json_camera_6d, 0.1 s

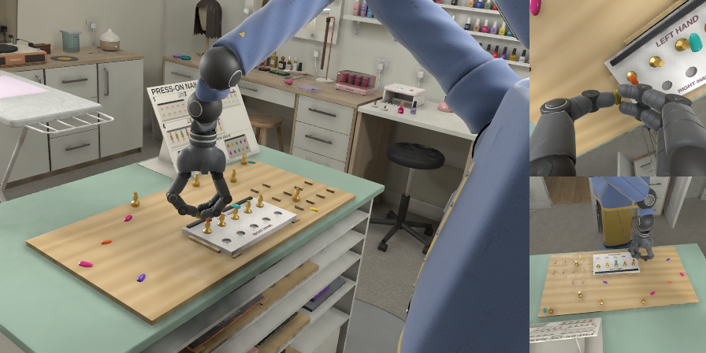R -157 90 1231, -10 92 37, 96 -1 29, 3, tips 0 -14 159, 15 9 160, -15 13 161. Base. Camera 1443, 9 -92 -37
{"arm": {"position": [-0.157, 0.090, 1.231], "rotation": [-0.273, -0.380, 0.884, 0.957, -0.010, 0.291], "gripper": 0.003, "thumb": [0.000, -0.014, 0.159], "index": [0.015, 0.009, 0.160], "middle": [-0.015, 0.013, 0.161]}, "base": [0.000, 0.000, 0.000]}

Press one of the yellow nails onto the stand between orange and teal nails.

{"arm": {"position": [-0.129, 0.076, 1.270], "rotation": [-0.591, -0.356, 0.724, 0.801, -0.147, 0.581], "gripper": 0.001, "thumb": [0.000, -0.014, 0.158], "index": [0.015, 0.009, 0.160], "middle": [-0.015, 0.011, 0.160]}, "base": [0.000, 0.000, 0.000]}
